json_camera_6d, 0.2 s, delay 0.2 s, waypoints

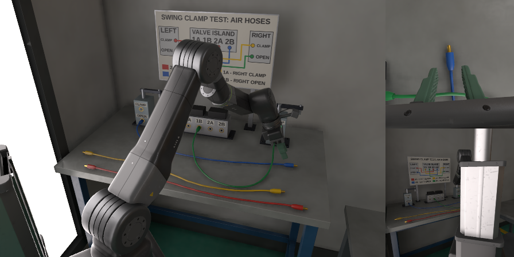R 337 88 1155, 43 82 37, -19 48 -85, 35. Base. Camera 1562, -2 -87 -49
{"arm": {"position": [0.337, 0.088, 1.155], "rotation": [0.883, -0.295, -0.366, -0.192, 0.484, -0.854], "gripper": 0.035}, "base": [0.000, 0.000, 0.000]}

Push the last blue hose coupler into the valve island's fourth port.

{"arm": {"position": [0.349, 0.110, 1.163], "rotation": [0.882, -0.298, -0.366, -0.190, 0.486, -0.853], "gripper": 0.025}, "base": [0.001, 0.000, 0.000]}
